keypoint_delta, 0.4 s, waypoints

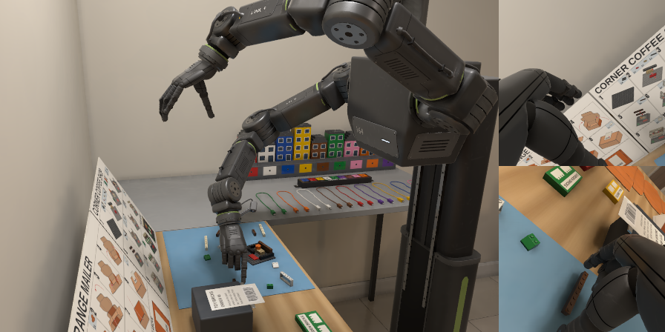R -18 571 982, 2 100 3, 26 2 -96, 56, tips 13 -7 104, 13 86 105, 5 36 62, -8 34 55, -18 33 50. L -129 163 919, 0 100 0, 96 0 27, 81, tips 13 10 103, 18 -89 104, 3 -90 105, -11 -90 102, -24 -88 86. Base. Camera 1412, 0 29 96, 100 -1 0

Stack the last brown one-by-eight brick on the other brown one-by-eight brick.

R495512476500501490492499498t500501501i500500500m500500500r500500500l500500499 L500500500 B500500500
